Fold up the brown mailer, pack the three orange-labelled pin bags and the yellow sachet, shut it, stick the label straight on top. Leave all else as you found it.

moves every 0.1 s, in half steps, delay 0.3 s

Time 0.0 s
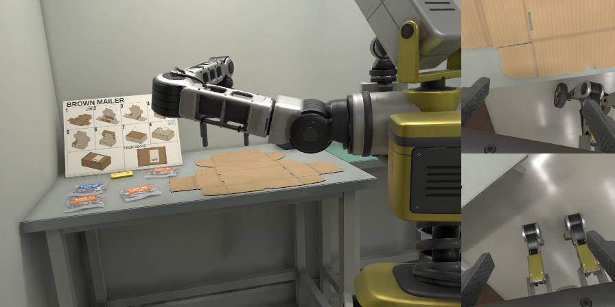C513 R598551514500600500598500481110e668506498 L493558534500600500598500482110e469514467

hold
R500494500 L500494500
R500480500e500482500 L500480500e500482500
R500464500e500464500 L500464500e500464500
R500456500e500456500 L500456500e500456500
R500458500e500458500 L500458500e500456500
R500464500e500460500 L500464500e500462500
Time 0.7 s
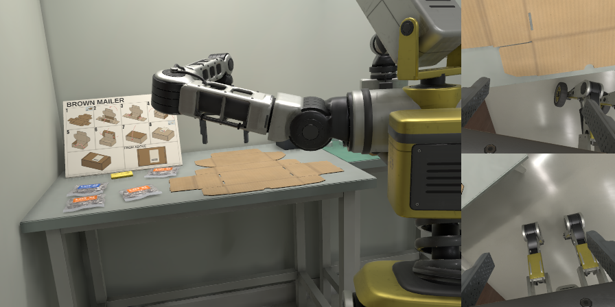C513 R598546514500600500598500482110e668502498 L493553534500600500598500482110e469509467

R500478500e501474502 L500478500e498476501
hold
hold
hold
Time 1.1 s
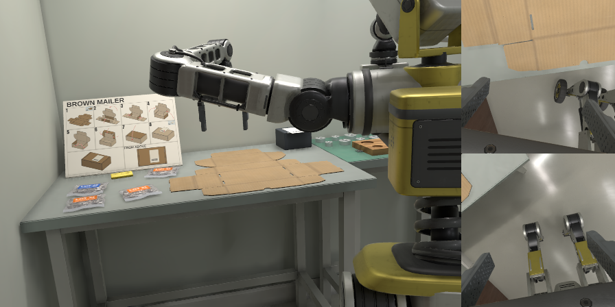C513 R598539514500600500598500481110e668494498 L493546534500600500598500482110e469502467

hold
hold
B500500502
B500500510
B501500521
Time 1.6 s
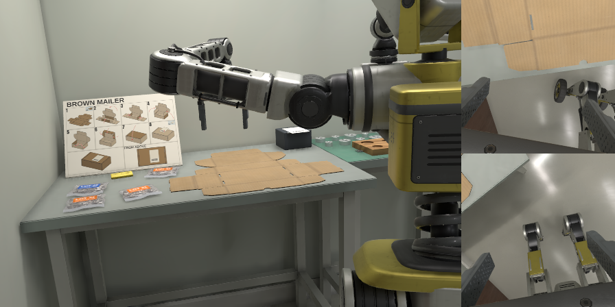C513 R598539514500600500598500481110e668494498 L493546534500600500598500482110e469502467

L499500498 B501500532
B501500541
R499500498 L499500498 B501500550
B502500558
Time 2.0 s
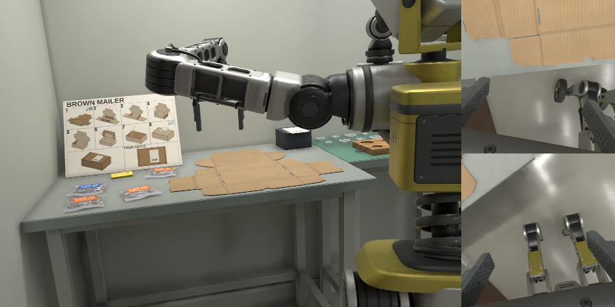C513 R593539515500600500599500487110e664494503 L487546528500600500599500487110e467502460

R497500499 B502500565
L499500498 B502500571
B502500575
B502500577
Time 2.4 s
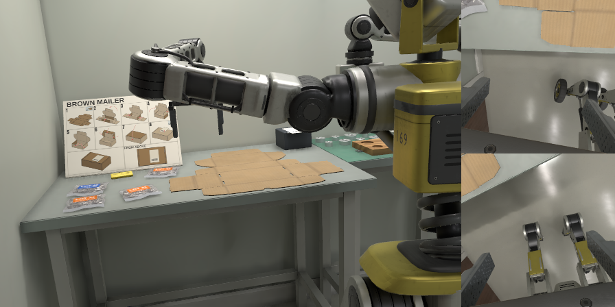C513 R578539514500600500600500505110e650494515 L472546509500600500600500505110e464502438

B502500578
B502500577
B502501575
B502501571
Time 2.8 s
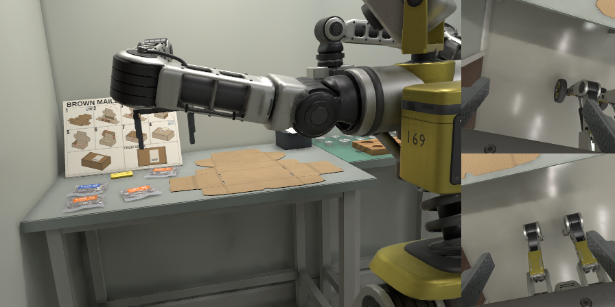C513 R559539509500600500596500528110e628494527 L457546479500600500596500528110e465502408

B502500567
B502500560
B502500552
L498500501 B501500544
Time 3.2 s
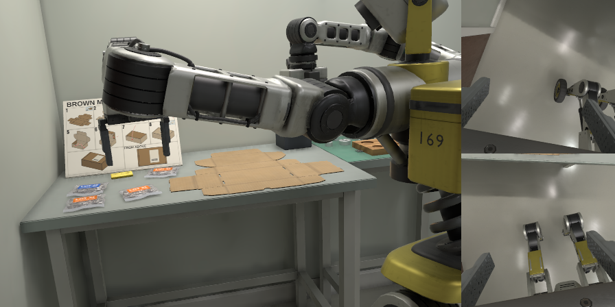C513 R542539501500600500588500548110e605494533 L449546449500600500587500549110e473502382

R501500502 B501500534
B501500524
L501500502 B500500513
R501500502 L500500504 B502500501
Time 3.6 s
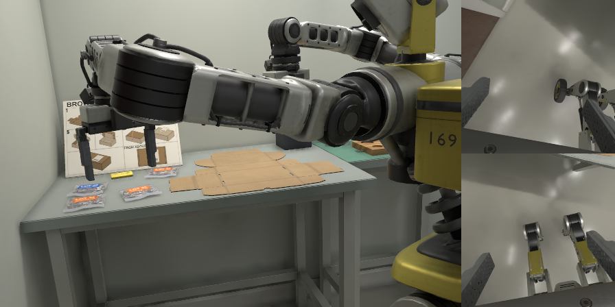C513 R532539494500600500580500560110e591494535 L447546430500600500580500560110e481502367

B511500486
B524499469
L498502505 B536498454
R500502504 B545498443
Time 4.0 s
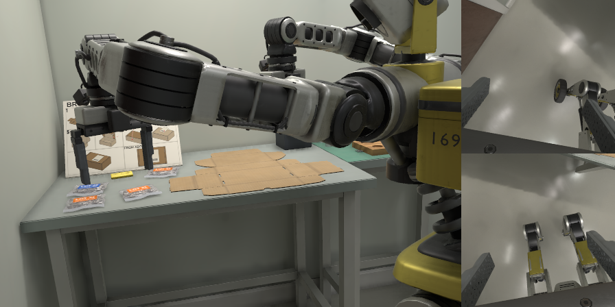C513 R531538495500600500580500561110e589494536 L446545430500600500580500561110e480502368

B550497436
L499500503 B552497433
B551497434
B547497440
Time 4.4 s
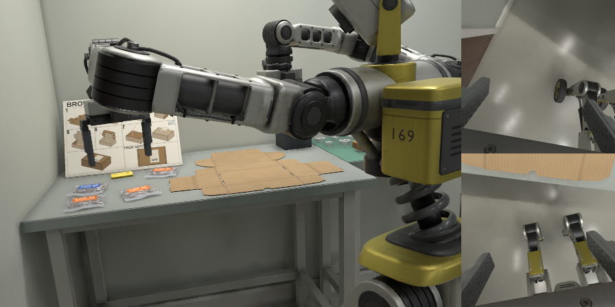C513 R532539520500600500589500546110e597494551 L438546470500600500588500547110e461501403

B539498450
B528499464
L500498496 B515499480
hold
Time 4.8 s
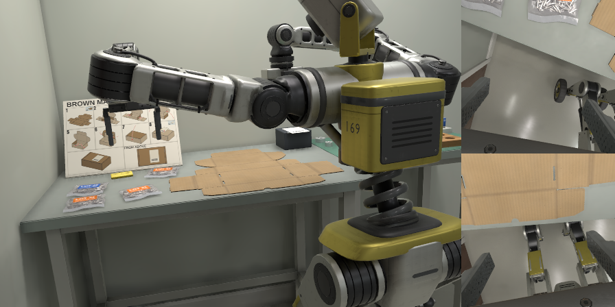C513 R538539547500600500596500529110e607494565 L436546516500600499596500530110e446501445

R500498496 L502500495
hold
L498500501
hold
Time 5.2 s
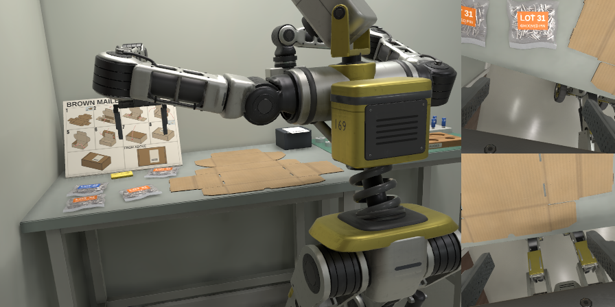C513 R540539551500600500597500526110e610494568 L437546524500600500596500526110e444501453

hold
hold
hold
L500502500
L500506500501498497500
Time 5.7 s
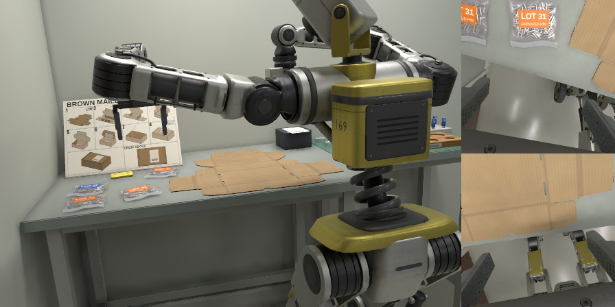C513 R540539551500600500597500526110e610494568 L437546524500600500596500526110e444502453

L502512499502496495500
L502516499502494495500
L502520499503494494500
L505526502504494491500
L510530506503492489500e495532498
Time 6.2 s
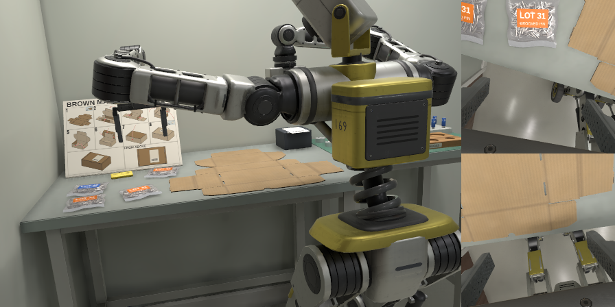C513 R540539551500600500597500526110e610494568 L437548523503600501596497529110e444504452

L512532509503492489500e493538504
L517534514503494489500e494536506
L524536519502496487500e492538511
L530536525504498486500e492540518
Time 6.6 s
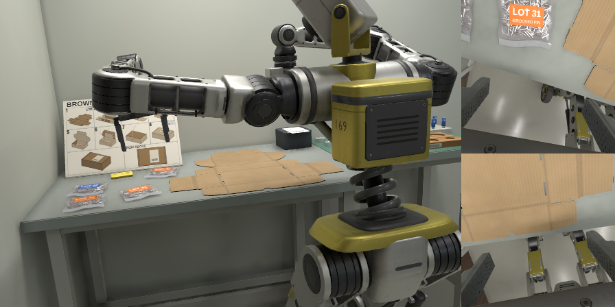C513 R540539551500600500597500526110e610494568 L439554525510599504593489534110e443511452

L534534532504498486500e495540523
Re500500500 L541532537502500487500e494536531
L546528541501504490500e492530539
L549522548501506493500e493524545
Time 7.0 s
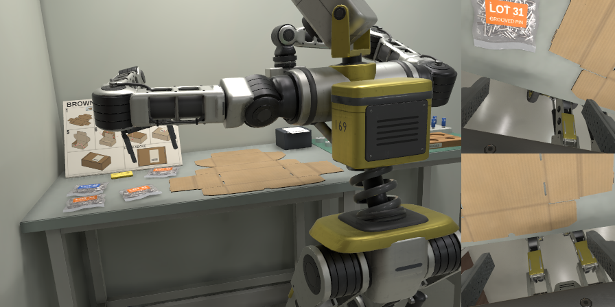C513 R540539551500600500597500526110e610494568 L445562530520598507591479536110e441520455

L551520547500506496500e496520546
L550514545501508497500e498512549
L551508543500508500500e499502551
L548502542499508503500e500494555
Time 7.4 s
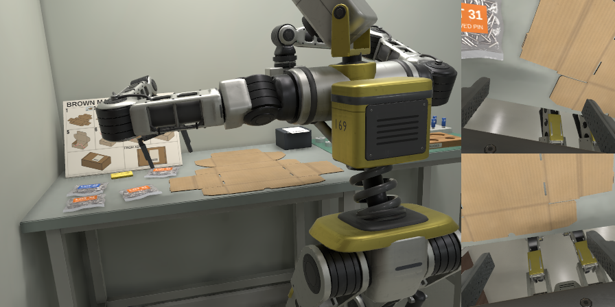C513 R540539551500600500597500526110e609494568 L456567540526596506591474532110e440525465

L544500538498510505500e502490554
L537498534499510507500e503484546
L534496532500508509500e505480545
L529492527500506512500e504476541
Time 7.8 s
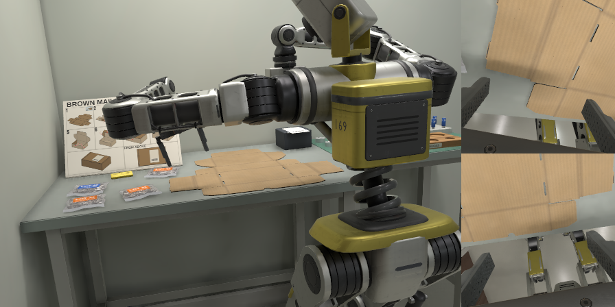C513 R540539551500600500597500526110e609494568 L466568549524597504593476526110e440525476

Re500500500 L522492522500506512500e506474536
L515492519500506512500e508474530
L511492517500504512500e507474526
L509492513500502509500e507474521
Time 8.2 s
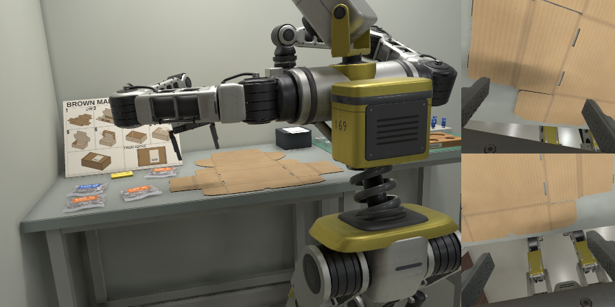C513 R540539551500600500597500526110e609494568 L472567555516599502596483521110e442519485

L505492509499502507500e505480513
L501494506499500507500e504488511
L502496504500500504500e503494510
Le501496502
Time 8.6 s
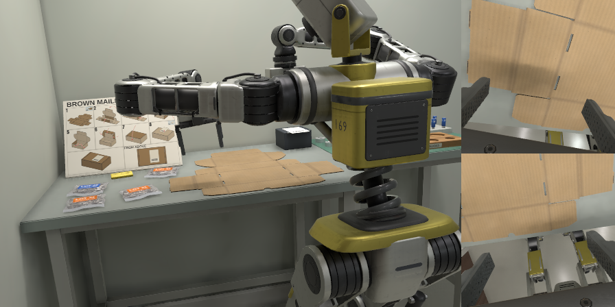C513 R540539551500600500597500526110e609494568 L474565558509600501598491519110e443514490

hold
hold
hold
hold
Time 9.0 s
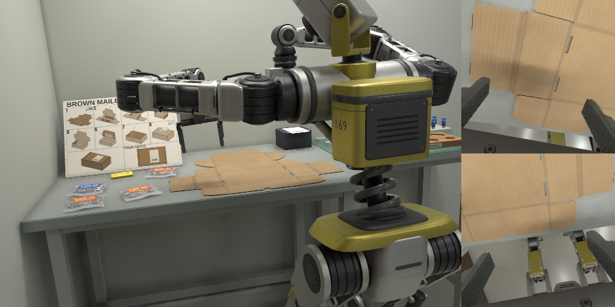C513 R540539551500600500597500526110e610494568 L474565558507600501598493519110e443513491

R506526536499502503485 L496508523500500500485
R511552574498506505472 L492516543500500500472
R515562590498508505500 L491520553
R515560585498506505490 L490520551500500500490
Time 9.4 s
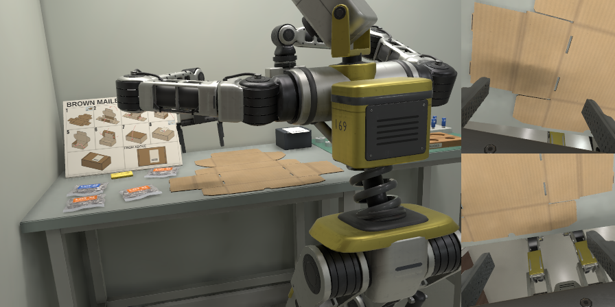C513 R540541554499600500597501526096e611496569 L474565560507600502598493519104e444513493

R513562582498504505500 L490522549
R514566584500504504496e523536508 L492526548501500502496
R513566582502504504500 L492528548
R513566577 L491530546
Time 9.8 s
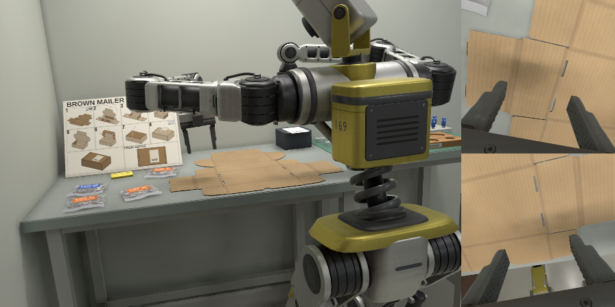C513 R543555573495600498598505521072e618506572 L472570571507600501598493519072e447515502

R513570577501502502500 L491534546
R514572575 L492536543
R514570570 L493536541e525512537
R510566563 L493536536e525510532
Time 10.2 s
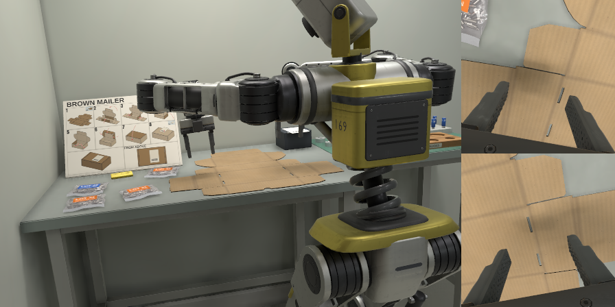C513 R546570591493600498598507519068e620514573 L470577582507600501598493519068e452518511

R506560544 L494538526
R504552528 L497540515
R501544513502500499500 L500538509
R499538503 L500534504501500502500
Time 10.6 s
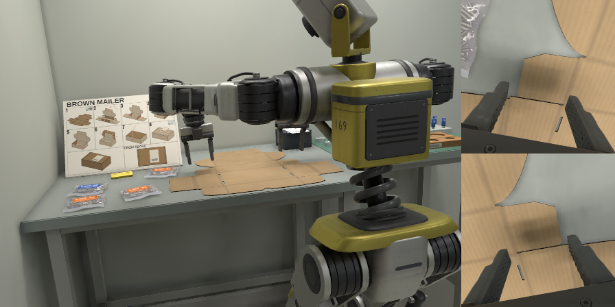C513 R549585604493600498598507519068e617523573 L469585589507600501598493519068e457521518

R499522498 L500522500
hold
hold
R493506499499500498500 L507504501
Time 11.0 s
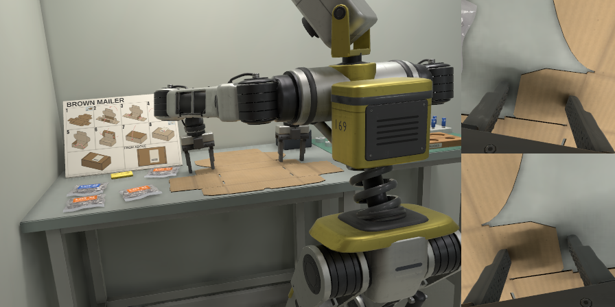C513 R549592606494600499598506519068e615527573 L468592591506600501598494519068e459524519

R486504499e483496498 L515504503498500501500
R480504497500500500500e478496498 L521502505498500501500
R478504498e478498498 L521502505
R485502497e488500500 L511502503
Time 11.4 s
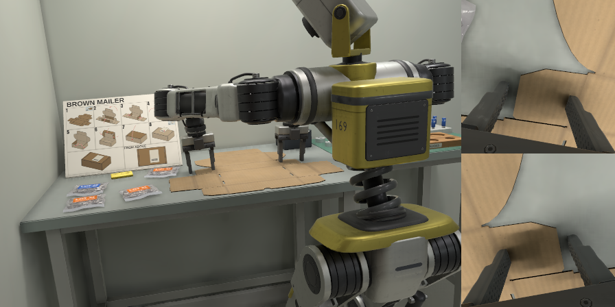C513 R548592606496600499598504519069e613526573 L469592591505600501598495519068e459524520

R494502497 L512502500
R511502491500496500500 L531500490500498500500
R533502486501494497500 L554500477499496503500
R548502483499492498500 L568500469498494501500
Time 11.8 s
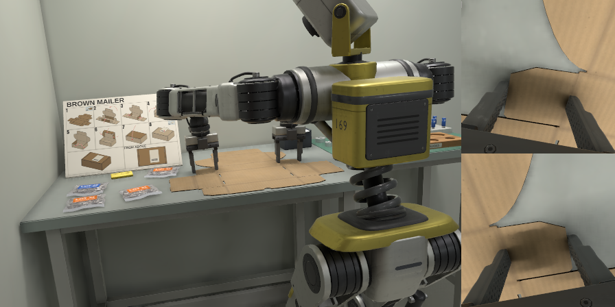C513 R546592606496600499598504518069e611526572 L472592591503600501598496519069e460524521

R548502483500492500500 L568502469499494498500
R547502481498494501500 L566502470501494497500
R548502480498494501500 L568502469500494496500e497490499
R548502483498494501500e553496496 L569502471498494496500e503490501
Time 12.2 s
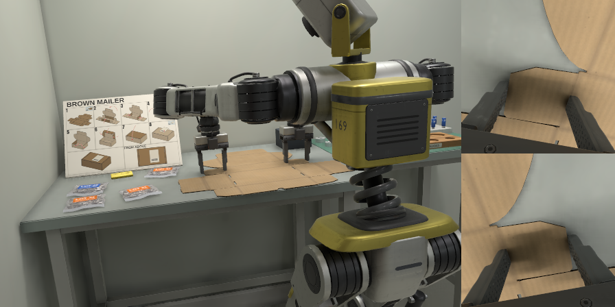C513 R556592604498600500597502523069e622525573 L482592586501600501597499524069e458523518

R543502483499494498500e541486496 L564500471497496499500
R525498488504496486500e504482500 L545498482495498512500
R504492491506498474500 L524492494492500523500
R493486495507498471500 L514484501493500524500
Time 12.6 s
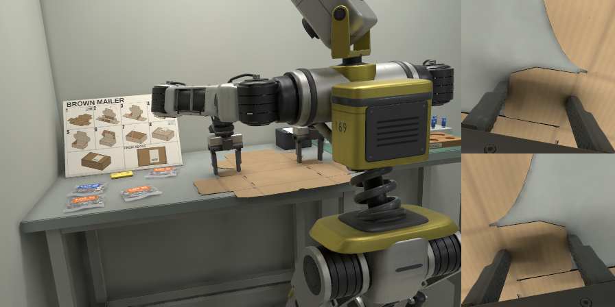C513 R567592601498600500596501527069e633523573 L494592579500600500596500529069e458521519

R488480495505500477500 L515478503493500520500
R482472492502500487500 L521472505497502511500
R476466490 L524468507499502503500
R474468489 L530468509
